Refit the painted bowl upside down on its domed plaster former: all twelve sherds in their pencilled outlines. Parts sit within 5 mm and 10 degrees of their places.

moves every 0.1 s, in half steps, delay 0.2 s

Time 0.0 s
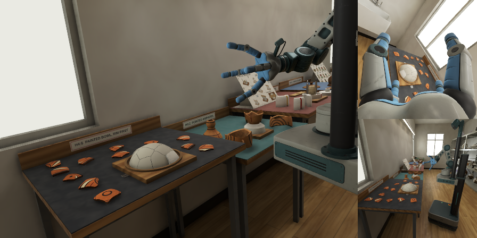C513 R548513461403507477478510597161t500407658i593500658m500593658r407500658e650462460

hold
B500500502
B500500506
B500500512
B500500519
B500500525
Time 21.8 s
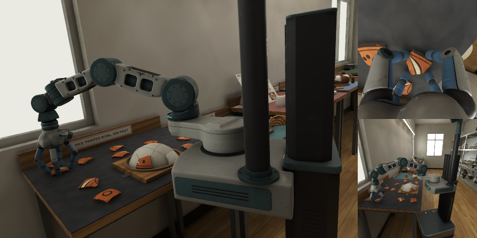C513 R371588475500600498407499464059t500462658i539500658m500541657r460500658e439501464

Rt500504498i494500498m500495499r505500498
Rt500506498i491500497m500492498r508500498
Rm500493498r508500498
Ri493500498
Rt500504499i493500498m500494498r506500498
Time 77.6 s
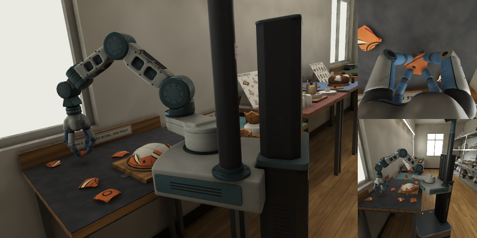C513 R388578496500600502401500516041t500471656i533500657m500531656r469500657e450480479

Rt500511496i480500492m500482492r521500491
R502500500
R506498497500510498500
R513496494501522494500
R524494487502540488500
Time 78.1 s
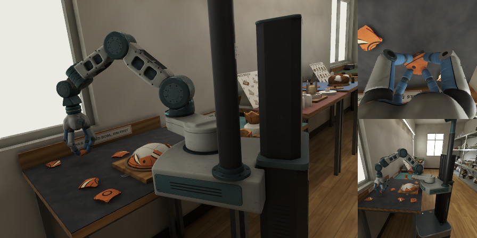C513 R389578495501600502402501521041t500471656i532500657m500531656r469500657e450479479

R535492482504556484500
R541490481506566481500
R543488479508570481500
R543488479513572479500
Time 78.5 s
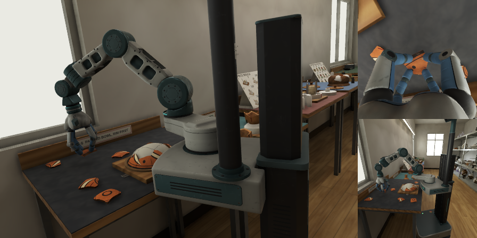C513 R395576492512599502416509554041t500471656i532500657m500531656r469500657e449478476

R543488479515572480500
R543490477517572480500e496500487
R545490479519570478500
R545488479523568479500
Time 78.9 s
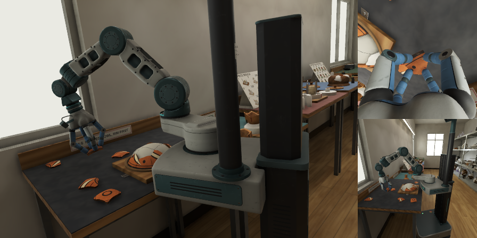C513 R407574487530595502465509593041t500471656i532500657m500531656r469500657e448476472

R541488477527568479500
R541490477529568479500
R543490479531566478500
R545490479533564478500
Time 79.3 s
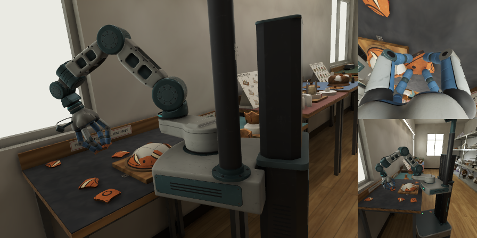C513 R415571483543590501509494599041t500471656i532500657m500531656r469500657e447475469

R543490477535562478500
R543490477539560479500
R543490477541558479500
R543490477543558477500e490502485
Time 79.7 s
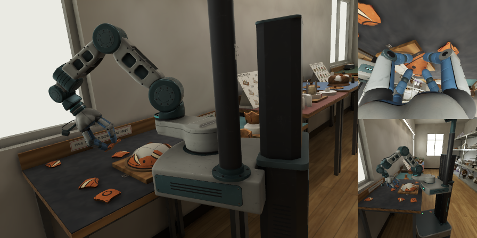C513 R425569479557582501550465579041t500471656i532500657m500531656r469500657e444475465

R543492479545556477500e488506486
R542500483541548481500
R538510483534538484500
R532524490524524489500
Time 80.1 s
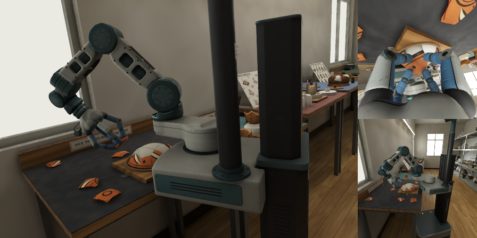C513 R436568474570572499567434534041t500471656i532500657m500531656r469500657e442475462

R527536495511512493500
R518534498
R512522500
R506510501
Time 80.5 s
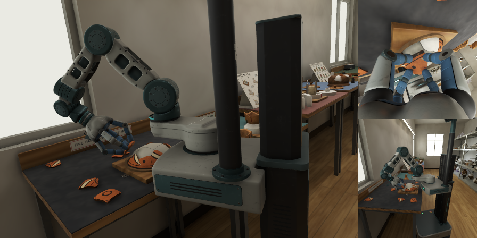C513 R441574473573568499567429523041t500471656i532500657m500531656r469500657e439476461

hold
hold
R500506498502500500500
R502510498504500502500
R504514501
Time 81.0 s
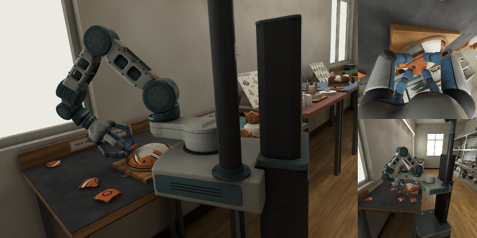C513 R442575473573569499567429523041t500471656i532500657m500531656r469500657e439476461

R506516501502500500500
R504514501
R502510498
R502504500
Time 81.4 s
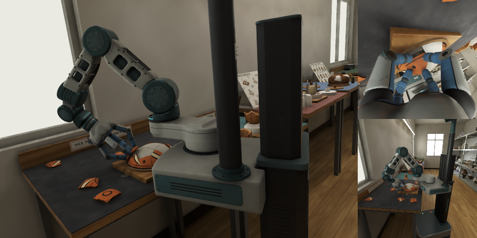C513 R443578473572569501567429522041t500471656i532500657m500531656r469500657e437477461

hold
hold
hold
Rr520500491
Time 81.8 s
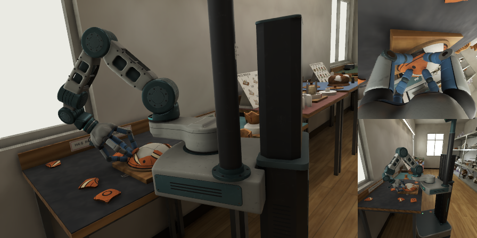C513 R443579473572569501567429522041t500471656i532500657m500531656r469500657e437477461

Rt500504498i488500495m500490496r512500495
Rt500491501i504500499m500506500r496500499
Rt500482502i515500501m500516502r484500501
Rt500480502i518500501m500520502r482500501
Rt500478502i514500501m500515501r485500501
Rt500477502m500507500r493500500
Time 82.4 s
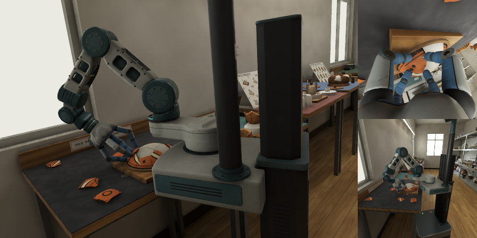C513 R443579473572569500567429521057t500466655i542500657m500542657r458500657e438477461

Rt500476502i502500500r498500500
Rt500474502
Rt500472503
Rt500471503
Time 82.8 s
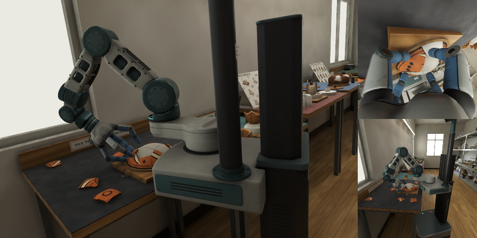C513 R444578473573569500567429521068t500461654i549500657m500549657r451500657e438477461

Rt500469503
Rt500467503
R492510499t500466503
R490510499t500464502
R490510499t500463502
R488510498500498502500t500461501
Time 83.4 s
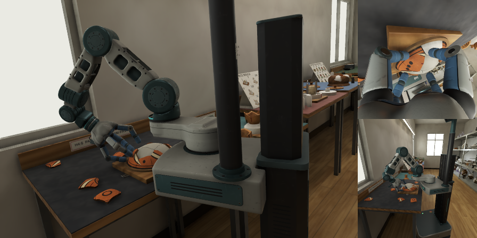C513 R444578473573569500567429521070t500460655i549500657m500549657r451500657e438477461

R484504498t500460501
R478498499t500460500
R468488500
R457476503499498504500t500481499
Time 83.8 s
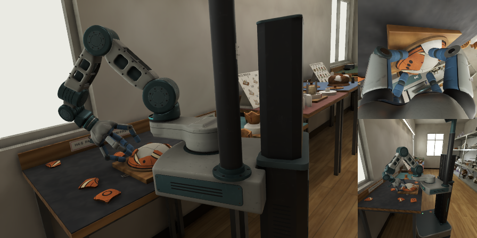C513 R442576473572569500568429521083t500447658i549500657m500549657r451500657e438476460

R440478509499496510500t500490499
R426486515496494516500t500509500
R410496523495492524500t500521500
R398506529494490530500t500521500
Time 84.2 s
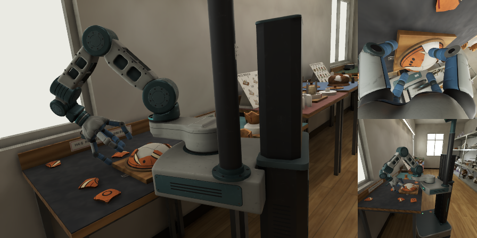C513 R429572474567574501572435524100t500429657i549500657m500549657r451500657e437477460

R393510531494488531500t500514500
R393512531496488532500t500507500
R391512533498488532500
R391512533498488534500e485526522
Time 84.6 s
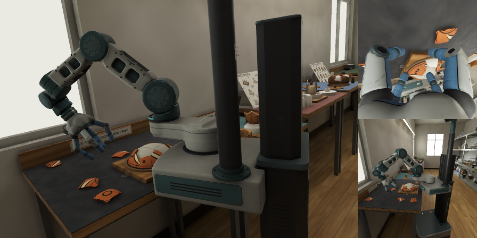C513 R409573480551586502581451531080t500450658i549500657m500549657r451500657e433482462

R391512533498486534500
R393512533498486534500
R389512530498486534500
R391512531500488534500
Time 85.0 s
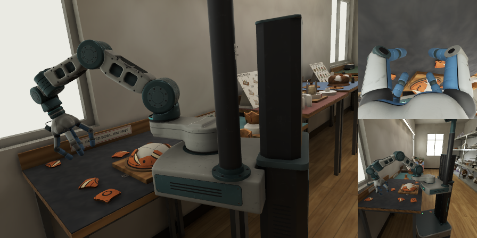C513 R383576487527596504587474541078t500451658i549500657m500549657r451500657e429488466

R397512531500488532500
R406510528500488528500
R429508521501490522500
R454506514500494516500
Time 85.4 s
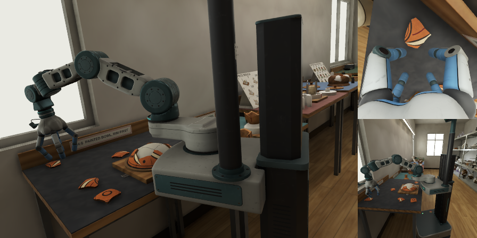C513 R363579493508600505587491549078t500451658i549500657m500549657r451500657e423498469

R477502507
R492502503499500504500
hold
hold
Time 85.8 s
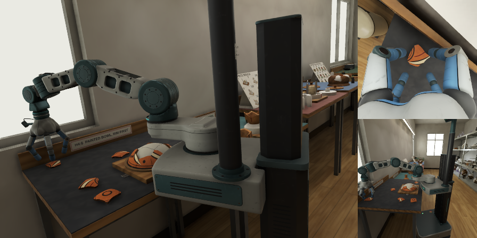C513 R354580495499600505586499552078t500451658i549500657m500549657r451500657e422501470

R502512500t500505500i496500500m500495500r505500500
R502526498
R500534498t500505500i496500500m500495500r505500500
R500536500t500505500i496500501m500495500r505500500
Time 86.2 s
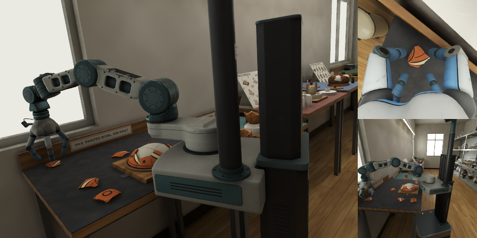C513 R354582495498600505586499552072t500455658i546500657m500546657r454500657e422501470

R499530504t500505500i496500501m500495500r505500500
R499524506t500505500i496500501m500495500r505500500
Rt500505500i495500500m500495500r505500500
R501516504t500505500i495500500m500495500r505500500
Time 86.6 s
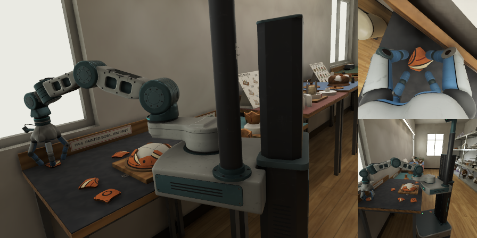C513 R354586494496600507586500552061t500461658i539500658m500540657r460500657e422501470

Rt500505500i495500500m500495500r505500500
Rt500505500i495500500m500495500r505500500
Rt500505500i501500500m500495500r505500500
Rt500505500m500495500r505500500
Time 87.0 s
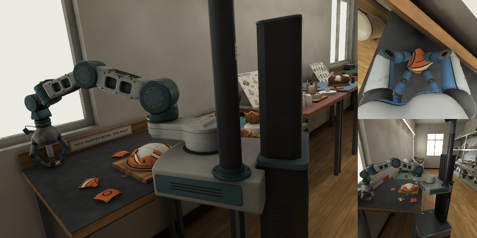C513 R354588495497600506586499552050t500467658i532500658m500535657r465500657e422502470

Rt500505500m500495500r505500500
Rt500501500m500495500r505500500
R499504504498500500500t500499500m500494500r506500500
Rm500494500r506500500
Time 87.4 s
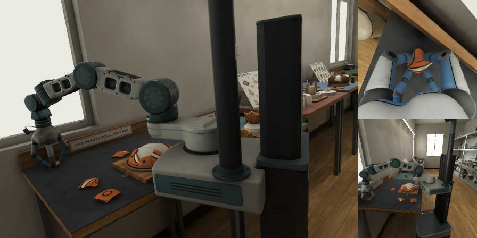C513 R354588494498600505586499552043t500470658i532500658m500532658r469500658e422503470

Rm500493499r503500499
Rm500493499r502500499
Rm500492499
R499504504
R499502504m500493499
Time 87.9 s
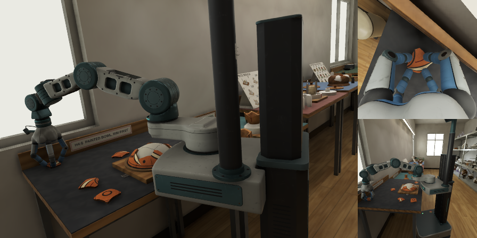C513 R354588494498600505585499552040t500469658i533500658m500529658r469500658e422503471

R498496504t500505498i494500498m500493497r507500497
R498478504t500511496i486500495m500485493r516500494
R498460502t500515494i478500491m500479489r524500490
R502456500t500515493i481500491m500478488r521500490
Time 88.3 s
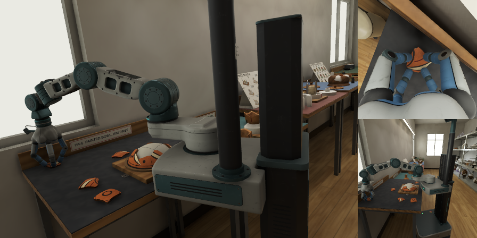C513 R354587495498600505585499552035t500471657i529500657m500525658r471500657e422502471

R500464500t500512495i492500496m500482491r514500494
R500480500i499500500r510500495
R500492500
hold
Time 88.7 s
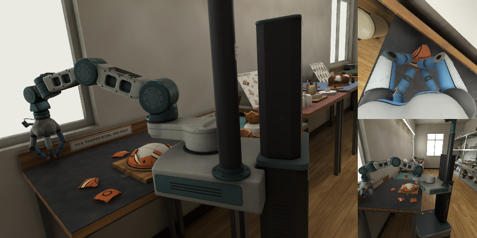C513 R354579495497600505586500552028t500475656i512500649m500521656r486500652e423499470

Rt500505498i507500503m500491496r495500502
R500502498t500503499i509500504m500494497r491500504
R507516491506500503500r492500504
R512530481513500506500e516474484
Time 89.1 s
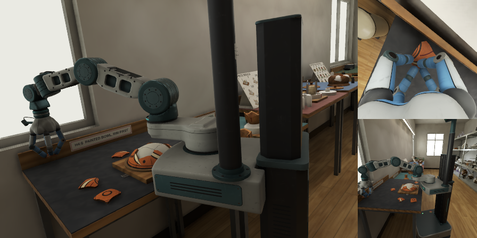C513 R354579495498600505586500552028t500474656i517500652m500521656r486500652e423499470

R517536478515500506500t500504498i501500500m500493496r499500500
R517534480513500506500t500506498i498500499m500491496r503500499
R510526487509500505500t500504499i499500500m500493497r501500500
R505516495t500506498i498500499m500491496r503500499
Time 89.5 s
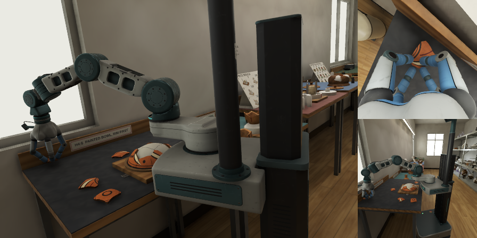C513 R357586491493599514586498552028t500474656i520500653m500521656r482500653e426494466

R502510500500500500500t500503499i502500501m500494498r498500501
R500506500
Rt500504498i501500501m500493497r499500500
R500502500t500506498i499500500m500491496r502500499
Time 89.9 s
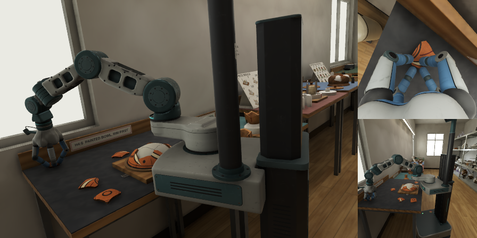C513 R357588491492598516586498552028t500474656i519500653m500521656r483500653e426494466

Rt500507497i496500498m500489494r505500497
hold
Rt500508497m500488494
Rt500500499i506500502m500498498r493500502
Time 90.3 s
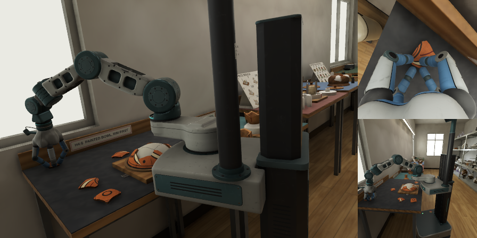C513 R357588490492598516586498552027t500474656i518500652m500520656r485500652e426494466

Rt500486501i522500505m500516501r476500506
Rt500477501i532500506m500529502r465500506
Rt500478501i532500504m500529502r470500504
Ri526500502m500519501
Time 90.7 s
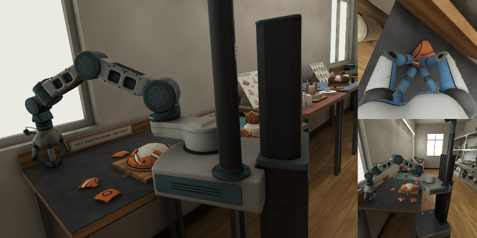C513 R357588491492598516586498552050t500463657i531500655m500531657r468500656e426494466

Rt500495500i510500500r486500501
Ri502500500r487500501
Ri497500500r487500501
hold
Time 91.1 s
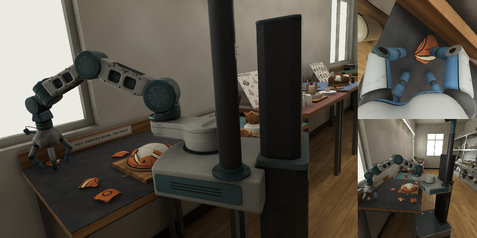C513 R357588491492598516586499552081t500450657i553500657m500550657r455500656e426494466

Rr489500502
Rr490500502
Rr490500502
Rr490500502
Rr490500502
hold
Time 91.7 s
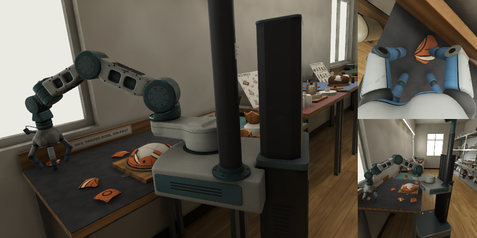C513 R357588491492599515586499552081t500450657i551500657m500550657r450500657e426494466

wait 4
R501506496
R501500496
R502490498
R502476498
R500464500r503500500
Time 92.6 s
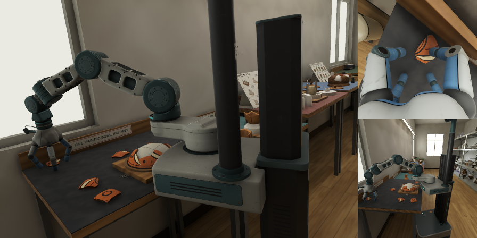C513 R357586490493599515586498552081t500450657i551500657m500550657r442500659e426493466

R498468500r507500499
R500476500r508500499
hold
hold
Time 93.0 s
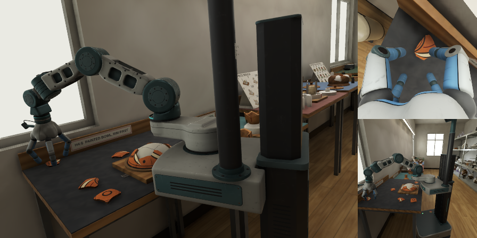C513 R357580490492598516585498552081t500450657i551500657m500550657r447500658e428490465

R500500500
hold
R500500502m500499500
R495500505496508499500t500504500i493500499m500493499r507500499
R491500509492516497500t500502500i497500500m500498500r503500500
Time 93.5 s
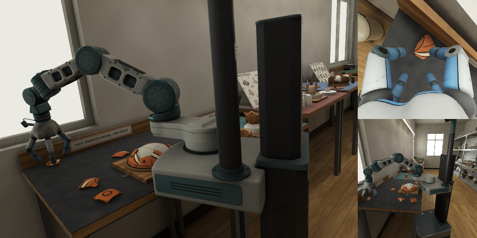C513 R357580491493599516586498551081t500450657i551500657m500550657r449500658e428490465

R486500516490526497500t500506499i491500498m500491498r509500498
R481500520486534496500t500500501i501500500m500501500r499500500
R486500518488530497500t500499500r499500500
R490502513492522497500i503500501m500504501
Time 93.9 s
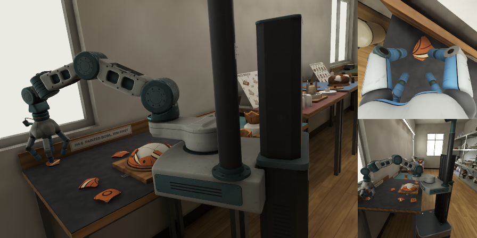C513 R354580494498600508595499532072t500454657i545500656m500544657r455500657e423497468

R495500505496512498500t500499500
hold
hold
hold
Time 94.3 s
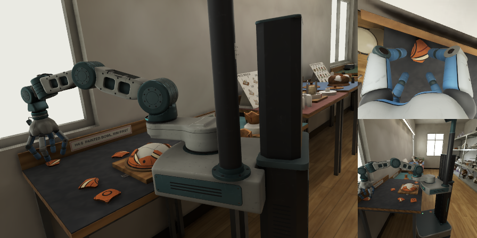C513 R353580495500600506597499525076t500452657i547500657m500547657r453500657e421502469

R493500509500502502500
R488500517
R487500521500504500500
R488500519500504500500
